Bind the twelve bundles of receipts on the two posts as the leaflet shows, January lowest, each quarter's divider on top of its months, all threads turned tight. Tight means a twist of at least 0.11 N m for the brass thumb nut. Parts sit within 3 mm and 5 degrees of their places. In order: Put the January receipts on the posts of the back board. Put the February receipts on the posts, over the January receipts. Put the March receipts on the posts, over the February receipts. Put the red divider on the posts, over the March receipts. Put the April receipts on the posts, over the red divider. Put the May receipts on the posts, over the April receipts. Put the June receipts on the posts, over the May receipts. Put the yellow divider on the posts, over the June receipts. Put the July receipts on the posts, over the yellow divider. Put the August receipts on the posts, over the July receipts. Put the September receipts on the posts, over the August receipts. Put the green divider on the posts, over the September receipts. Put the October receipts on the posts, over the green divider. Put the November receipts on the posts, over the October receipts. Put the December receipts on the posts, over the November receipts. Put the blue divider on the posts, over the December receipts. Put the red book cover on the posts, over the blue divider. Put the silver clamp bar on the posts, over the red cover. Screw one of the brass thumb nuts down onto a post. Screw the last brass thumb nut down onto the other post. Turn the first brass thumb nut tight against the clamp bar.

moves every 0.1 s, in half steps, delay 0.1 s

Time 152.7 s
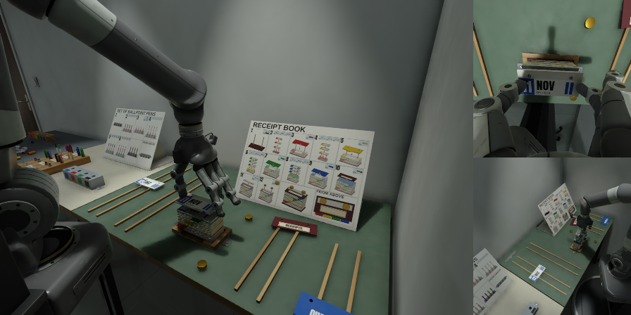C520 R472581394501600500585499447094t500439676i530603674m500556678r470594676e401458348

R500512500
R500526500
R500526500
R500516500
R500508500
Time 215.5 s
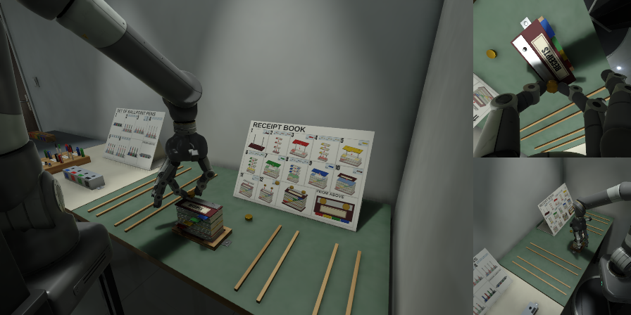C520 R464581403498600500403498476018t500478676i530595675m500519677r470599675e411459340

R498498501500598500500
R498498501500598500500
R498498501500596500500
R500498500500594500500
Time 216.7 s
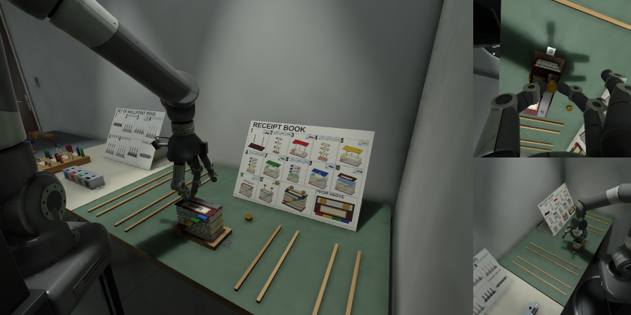C520 R464581404500600502542498591018t500478676i530595675m500519677r470599675e405458344

R500498500500594500500
R500500500500594500500
R500498500500592500500
R500498500500592500500
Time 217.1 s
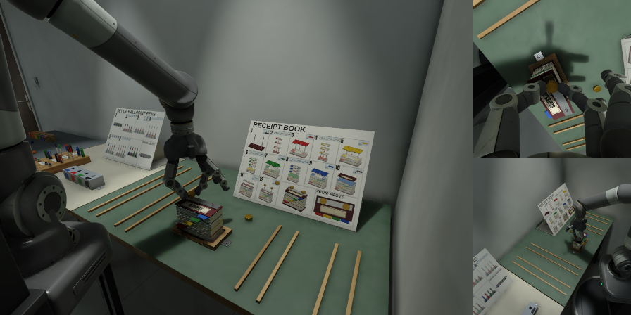C520 R464581404501600501592498539018t500478676i530595675m500519677r470599675e405458345

R500500500500594500500
R499500498500596500500
R499498498500594500500
R500498500500594500500
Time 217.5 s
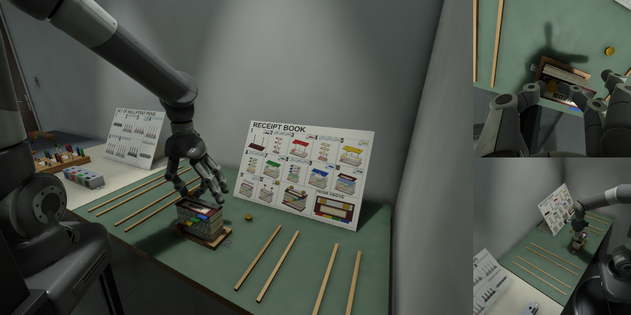C520 R464581403502600499594498467018t500478676i530595675m500519677r470599675e404458346

R500500500500594500500
R500500500500596500500
R500498500500598500500
R500498500500598500500
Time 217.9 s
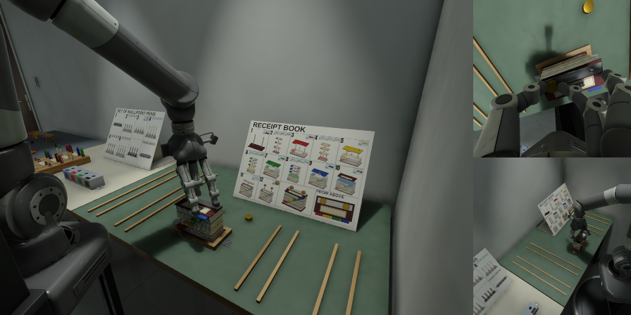C520 R464581403501600498547498412018t500478676i530595675m500519677r470599675e404458348

R500500500500598500500
R500500500500598500500
R499498498500598500500
R499498498500584500500
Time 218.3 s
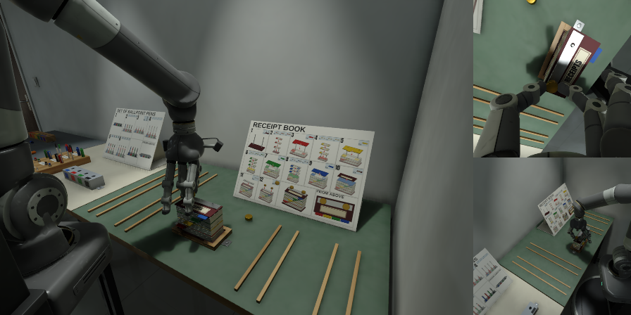C520 R464581403499600498472498404018t500478676i530595675m500519677r470599675e404458349

R500500500500558500500
R500500500500538500500
R498500501500530500500
R497498499500530500500
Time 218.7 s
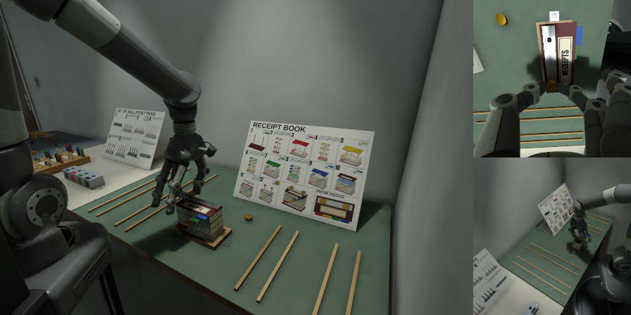C520 R464581403499600499435498424018t500478676i530595675m500519677r470599675e404458349

R499498498500530500500
R500500500500530500500
R500500500500528500500t500507498i500499501m500490497
R500498500500516500500t500502499i500500501m500497499
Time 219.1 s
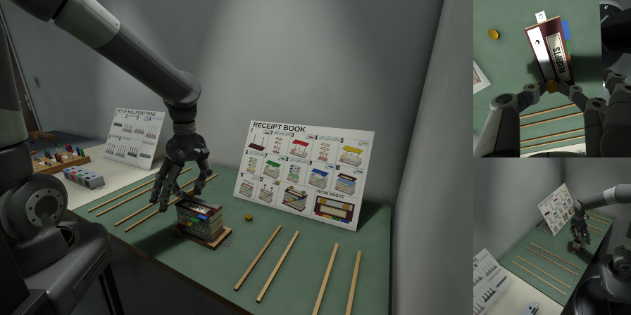C520 R464581403498600499419498442018t500478676i530595675m500519677r470599675e404458349

Rt500499500i500500499m500501500
R500496500t500498500i500500499m500502500
R500496500500496500500t500497500m500503500
R500498500500484500500t500497500i500501500m500503500
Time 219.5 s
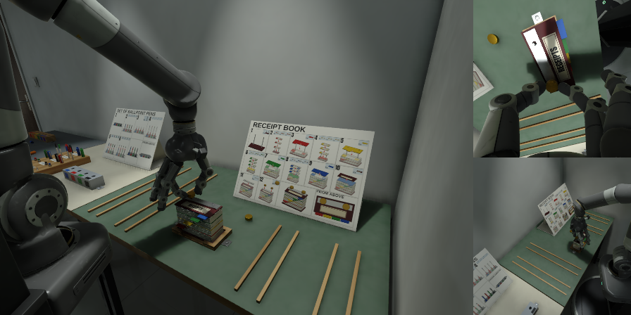C520 R464581403498600499416498445022t500476676i530595675m500521678r470599675e404458348

R500500500500472500500t500497500i500502499r500502499
R500500500500468500500i500512494m500502500r500511494
R500500500500468500500i500519490r500518489
R500500500500470500500i500517490m500501500r500517488
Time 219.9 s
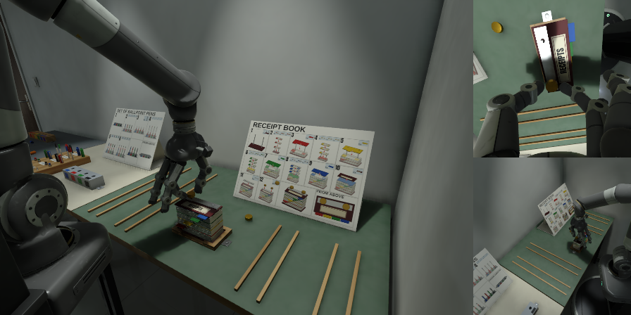C520 R464581403498600499430498429028t500473676i530601672m500524678r470605672e404458348

R500500500500470500500i500516489m500501500r500509493
R500500500500464500500i500511491r500506495
R500500500500440500500i500508494r500505496
R500500500500414500500i500505496
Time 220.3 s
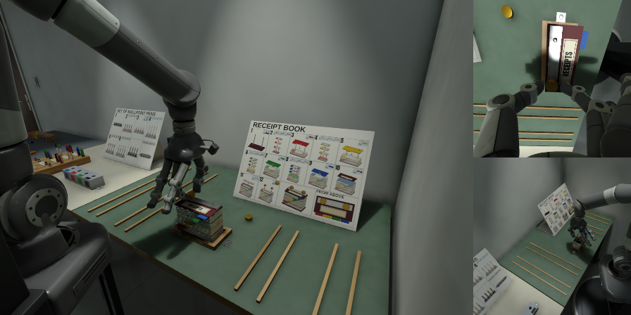C520 R464581403499600498453498412029t500473676i530621660m500525678r470614666e404458348

R500500500502404499500i500503498r500505496
R500500500502402499500r500505496
R500500500500402500500r500505496
R500500500500404500500r500505496
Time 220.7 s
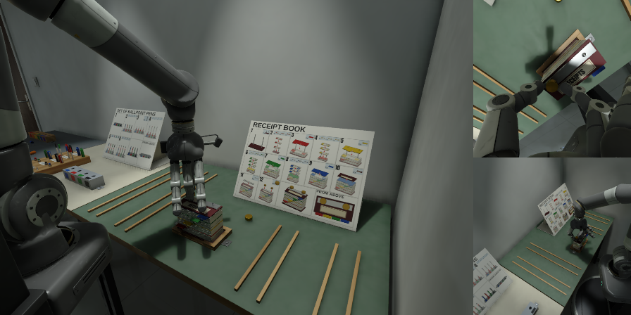C520 R464581403500600499526499403029t500473676i530625657m500525678r470619662e404458348

R500500500500406500500r500505495
R500500500500406500500
R500500500500406500500r500504496
R500500500500406500500r500503497
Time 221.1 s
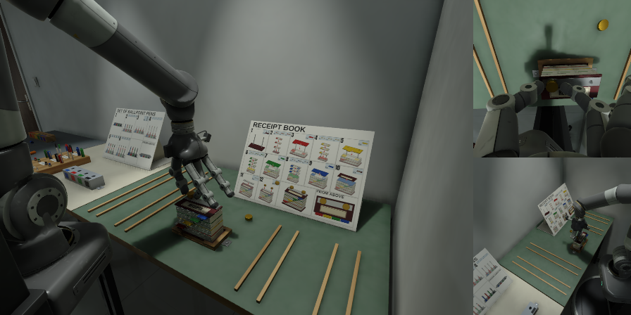C520 R464581404501600499584499446029t500473676i530625657m500525678r470620661e404458347

R500500500500408500500r500503497
R500500500500408500500
R500500500500406500500r500503497
R499500498500406500500r500503497
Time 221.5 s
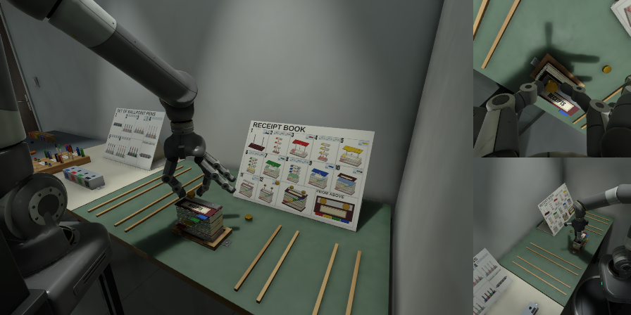C520 R464581404502600500599498517029t500473676i530625657m500525678r470619662e404458346

R500500500500408500500r500503497
R500500500500410500500r500503497
R500500500500410500500
R500500500500410500500r500505496
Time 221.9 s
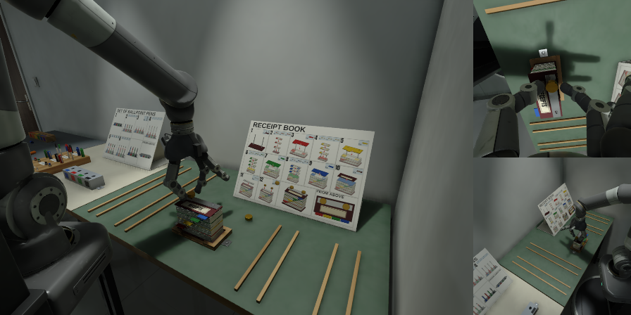C520 R464581404501600501563498578029t500473676i530625657m500525678r470616664e404458345

R500500500500410500500
R500500500500410500500r500505496
R500500500500410500500r500505496
R500500500500410500500r500504496
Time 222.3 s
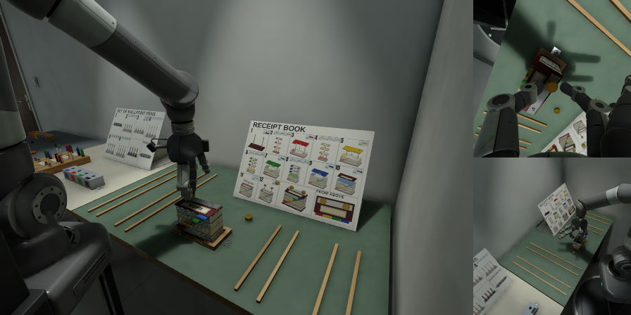C520 R464581404500600502497498600029t500473676i530625657m500525678r470621661e404458345

R500500500500412500500
R500500500500412500500r500504496
R500500500499408498500
R500500500499406498500
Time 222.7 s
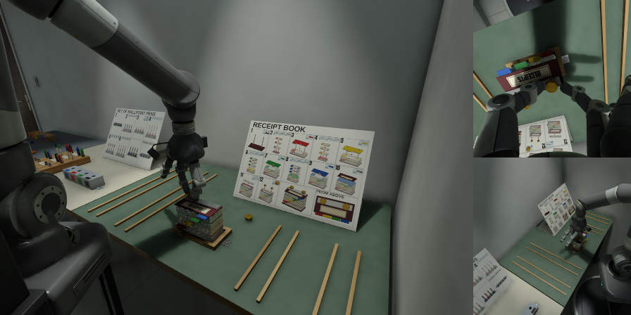C520 R464581404499600501433498574029t500473676i530625657m500525678r470621661e404458346

R500500500500406500500
R503500501500408500500
R501500502500414500500t500505500m500496500r500503497
R500500500500442500500m500495500
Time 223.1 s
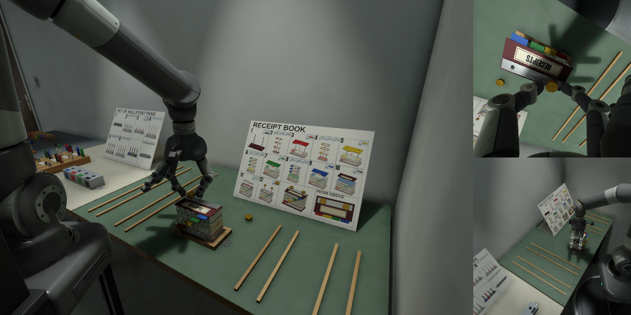C520 R464581404498600500401498511029t500473676i530625657m500525678r470621660e405458347

R500500500500474500500t500506500
R500500500500488500500t500506500m500495500
R500500500500490500500t500501500m500499500
R500500500500488500500t500504498i500498501m500494498r500503497
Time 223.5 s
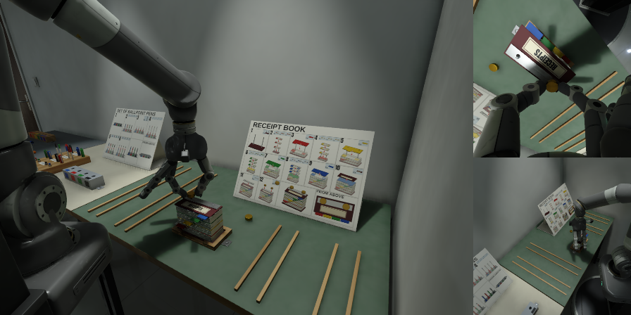C520 R464581404498600500401498488020t500477677i530625657m500521678r470620661e405458347

R498500501500488500500t500507497i500494505m500489496r500499500
R498500501500490500500t500510496i500493506m500485494r500496503
R500500500500490500500i500492506m500486495r500494505
R500500500500488500500t500511496i500492506m500486495r500495503
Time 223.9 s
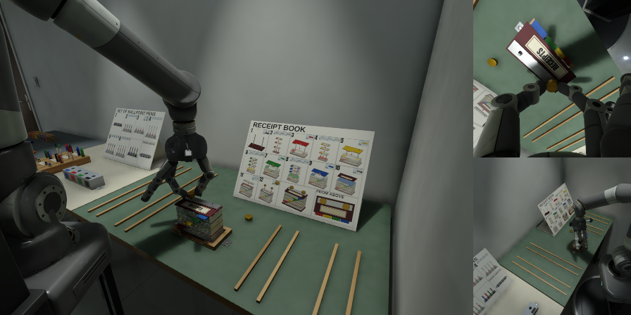C520 R464581404498600500402498479018t500478676i530619662m500519678r470614666e405458347

R500500500500488500500i500492506r500497502
R500500500500488500500i500492505r500497502
R500498500500488500500i500492505r500493504
R500498500500488500500i500492505r500494503e507502489
